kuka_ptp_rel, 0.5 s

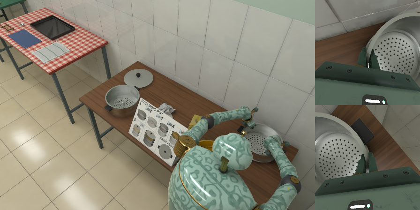R joints 90 0 -93 56 84 -89 -76, 661 -11 75, 40 -11 -91, -28 -96 -1, 9. L joints 81 24 -68 47 87 -66 -161, 747 235 69, 46 -19 -87, -32 -95 4, 9. Torso joints 254. Base. Camera -449 -277 1462, 40 57 -72, 81 -59 -1

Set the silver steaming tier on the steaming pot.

R: PTP_REL {A1 4.03, A2 4.19, A3 1.49, A4 7.21, A5 4.29, A6 -4.06, A7 0.13}
R: GRIP(0.0)
L: PTP_REL {A1 2.20, A2 5.07, A3 -0.80, A4 13.25, A5 -0.77, A6 -7.07, A7 14.13}
L: GRIP(0.0)
